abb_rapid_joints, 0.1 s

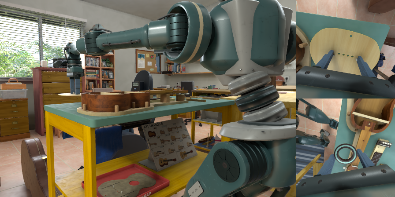R joints 123 -4 -102 89 -55 78 131, 347 110 1016, 0 1 -100, 71 71 0, 69. L joints 87 46 -80 37 82 -94 -86, 572 505 911, 0 0 -100, 97 22 0, 74. Torso joints 333. Base. Camera -491 562 962, 92 -39 -8, -39 -92 0
T_ROB_R: MoveAbsJ [123.5,-4.4,-102.2,88.5,-55.2,77.8,130.6], vmax, fine, tool0;
T_ROB_R: g_MoveTo 69.2;
T_ROB_L: MoveAbsJ [87.5,46.0,-79.6,37.5,82.1,-93.8,-86.0], vmax, fine, tool0;
T_ROB_L: g_MoveTo 74.0;
Set_torso [333.2];
Set_base [0.0,0.0,0.0];

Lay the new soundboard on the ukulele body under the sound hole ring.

T_ROB_R: MoveAbsJ [123.1,-4.4,-102.0,88.6,-55.6,77.8,130.8], vmax, fine, tool0;
T_ROB_R: g_MoveTo 66.6;
T_ROB_L: MoveAbsJ [91.7,45.6,-82.1,37.0,83.4,-96.5,-85.9], vmax, fine, tool0;
T_ROB_L: g_MoveTo 64.2;
Set_torso [334.7];
Set_base [-0.1,-0.1,0.0];
